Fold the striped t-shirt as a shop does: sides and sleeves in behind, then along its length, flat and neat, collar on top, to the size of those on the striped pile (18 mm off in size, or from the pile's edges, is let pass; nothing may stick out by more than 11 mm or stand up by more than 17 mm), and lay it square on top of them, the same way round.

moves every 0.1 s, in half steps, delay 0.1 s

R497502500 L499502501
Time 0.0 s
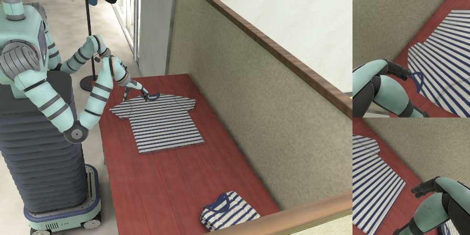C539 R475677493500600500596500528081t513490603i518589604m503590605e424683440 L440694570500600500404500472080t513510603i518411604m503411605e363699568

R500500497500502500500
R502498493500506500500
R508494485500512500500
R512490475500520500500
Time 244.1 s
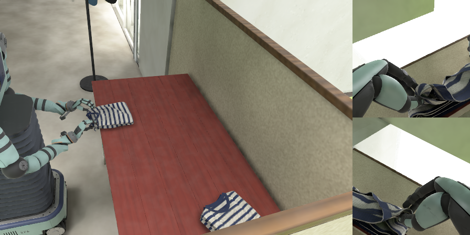C539 R418746520571529565530405509008t513527604i518548606m504549605e362726425 L406747554595528483470595491007t513472605i518452606m504452605e290735553

Rt500504500i500494499m500495500 Lt500495500i500506499m500505500
Rt500504500i500493498m500495500 Lt500495500i500507498m500505500
Rt500505500m500494500 Lt500494499m500506499
Rm500494499 Lt500492499
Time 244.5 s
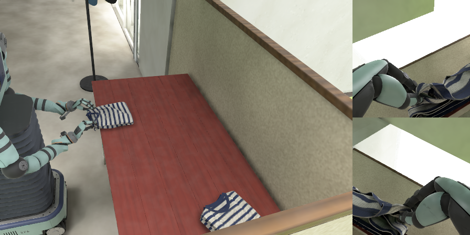C539 R418746520571529565530405509001t513529605i518543605m504544606e362726425 L406747555595528483470595491000t513469605i518457606m504458606e290735553

Rt500508498m500497498 Lt500494498i499503499m500501499
Rt501513496i499493498m500495497 Lt501490497i498507498m500501499
Rt501516494i498491496m501494496 Lt501486495i498510496m500503498
Lt502485495
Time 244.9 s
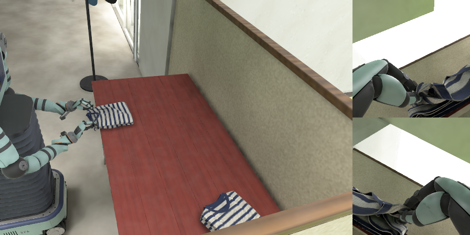C539 R418746520571529565530405509000t513530606i518542606m503542606e362726425 L406747555595528483470595491000t512468605i518457606m503461605e290735553

Li499510496
Rm500494497
Rt501515495
Lm501503499
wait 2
R500498500501500501500 L499500501
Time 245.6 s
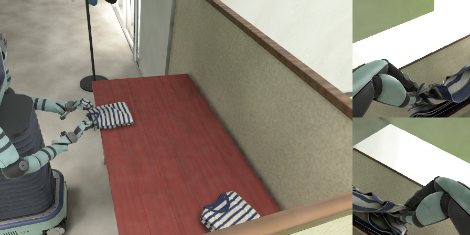C539 R418746520571529565530405509000t512530605i516542605m504542606e362726425 L406747555595528483470595491000t512468605i519458605m504463604e290735553

R500496500 L500496503499500501500
R501492499500500503500 L501492507498500504500
R501488499498500504500 L502488511500498506500
R503486500497500506500 L502486511500498506500
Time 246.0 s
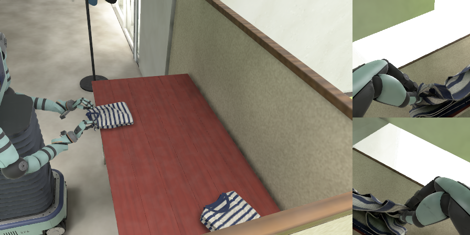C539 R418744520570529565531405509000t512530605i516542605m504542606e362726424 L406746555594529483469595491000t512468605i519458605m504463604e290735554

R504488499498500507500 L502484511497500506500
R503488497500500506500 L502484511497500506500
R501486499498500504500 L505486511498500504500
R503484500497500506500 L505486511498500504500
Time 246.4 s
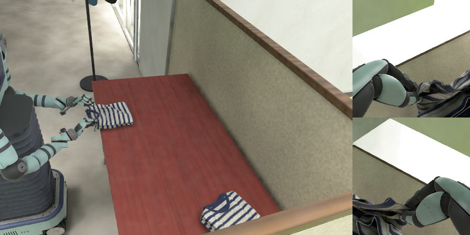C539 R419741520569533564536407510000t512530605i516542605m504542606e363725422 L407742558593534483464593489000t512468605i519458605m504463604e288735557

R503486500498500507500 L502484511498500507500
R504486499500500506500 L502486511498498507500
R503486500498500504500 L503488509498498504500
R501490499 L501490507500500503500
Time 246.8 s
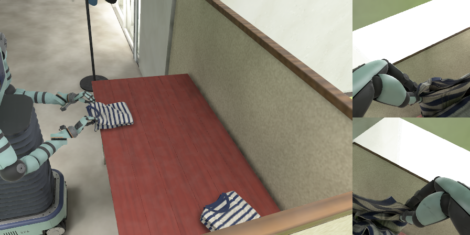C539 R420738519567538564540409511000t512530605i516542605m504542606e363724420 L408739561591538483460591488000t512468605i519458605m504463604e288734561

R500494500500500503500 L500494506500500503500
L500498503
hold
hold
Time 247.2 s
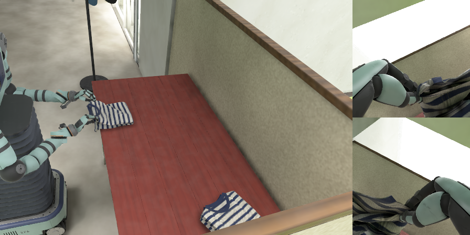C539 R420736520566540564542410512000t512530605i516542605m504542606e363724420 L409737562590540483458590488000t512468605i519458605m504463604e288734563

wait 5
R500500500 L500500500499500501500
R501496499499500501500 L501498501
R506492500498500504500 L506494503498500504500
R507490502498500507500 L508490503498500507500
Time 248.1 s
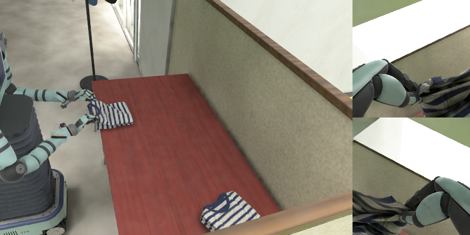C539 R421736519566541563543411512000t512530605i516542605m504542606e363724419 L409737562590540483457589487000t512468605i519458605m504463604e288734564

R510486502497500508500e513492496 L513484505497502508500
R513480505497500511500 L515480508497502511500
R517476506497500514500 L518478508497500514500
R521472505495500515500 L521476508495500515500
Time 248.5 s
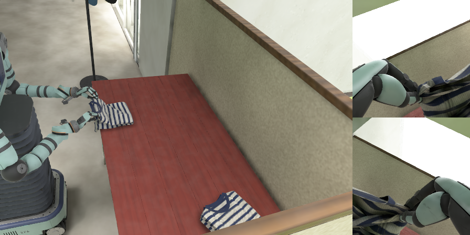C539 R424732520562547562550415514000t512530605i516542605m504542606e366722419 L412733563586547481450585485000t512468605i519458605m504463604e290734571

R522472506494500517500 L522474509495500515500
R522472506494500517500 L524474511495500515500
R522472506494500517500 L525474509495500518500
R525472506495500515500 L525474509495500518500
